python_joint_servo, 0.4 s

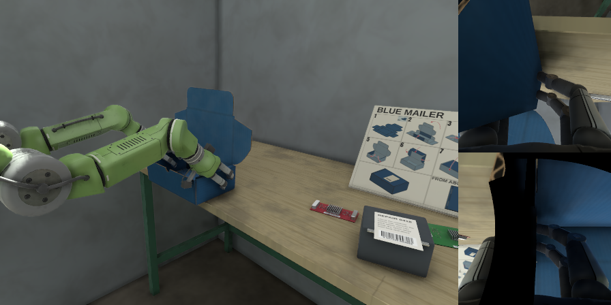R joints -13 -11 52 61 13 -65 -65, 663 -84 843, 71 9 -69, -12 99 0, 3, tips 18 -11 143, 18 8 140, -18 7 144, -18 -11 144. L joints 0 -23 60 65 29 -66 -74, 631 159 851, 72 -16 -68, 6 98 -16, 5, tips 18 9 142, 18 -12 141, -18 -10 144, -18 9 142. Torso joints 676. Base. Camera 169 -699 1165, 62 74 -28, 77 -64 1
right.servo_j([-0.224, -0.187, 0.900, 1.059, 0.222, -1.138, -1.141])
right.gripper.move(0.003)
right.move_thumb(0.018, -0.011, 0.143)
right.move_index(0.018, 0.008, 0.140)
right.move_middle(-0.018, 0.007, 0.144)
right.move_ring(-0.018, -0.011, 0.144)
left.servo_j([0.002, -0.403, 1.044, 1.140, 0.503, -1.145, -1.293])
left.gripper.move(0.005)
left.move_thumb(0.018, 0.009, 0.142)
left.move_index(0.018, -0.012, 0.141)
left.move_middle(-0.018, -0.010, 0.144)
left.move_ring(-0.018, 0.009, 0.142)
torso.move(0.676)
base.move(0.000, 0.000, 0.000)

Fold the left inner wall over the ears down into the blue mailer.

right.servo_j([-0.195, -0.167, 0.888, 1.022, 0.232, -1.104, -1.177])
right.gripper.move(0.000)
right.move_thumb(0.018, 0.006, 0.135)
right.move_index(0.018, -0.016, 0.124)
right.move_middle(-0.018, -0.027, 0.119)
right.move_ring(-0.018, 0.019, 0.126)
left.servo_j([-0.042, -0.357, 1.021, 1.094, 0.433, -1.109, -1.246])
left.gripper.move(0.000)
left.move_thumb(0.018, -0.003, 0.135)
left.move_index(0.018, 0.002, 0.135)
left.move_middle(-0.018, 0.024, 0.121)
left.move_ring(-0.018, -0.017, 0.126)
torso.move(0.683)
